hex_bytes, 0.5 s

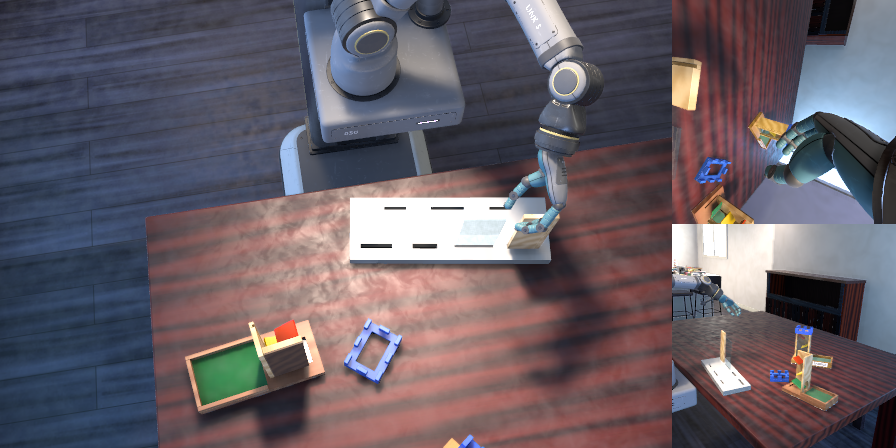R 247 1101 479, -67 69 -27, 46 9 -89, 26, tips 12 20 104, 17 58 105, 3 58 106. Base. Camera 1398, -3 92 39, 100 3 0

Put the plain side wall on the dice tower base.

C04816717AC87A2AEDADB800800800800800800800800800800800800
